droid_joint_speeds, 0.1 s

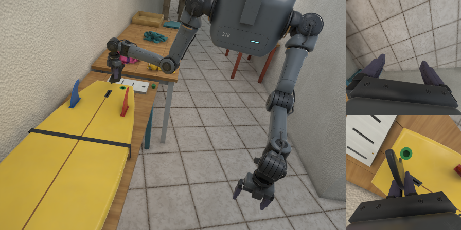R joints 3 11 92 89 -20 -100 -44, 71 -696 150, 0 0 -100, 47 88 0, 12. L joints 31 0 -1 58 -12 -89 13, 599 220 136, 0 0 -100, 0 100 0, 94. Torso joints 614. Base. Camera 1146 6 855, -76 -19 -61, -34 93 13

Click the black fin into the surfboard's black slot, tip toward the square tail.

[0.09, 0.14, -0.13, -0.23, -0.59, -0.01, -0.86, 1.00, 0.00, -0.01, 0.00, 0.00, 0.00, 0.00, 0.00, 0.00, 0.000, 0.000, 0.000, 0.00]
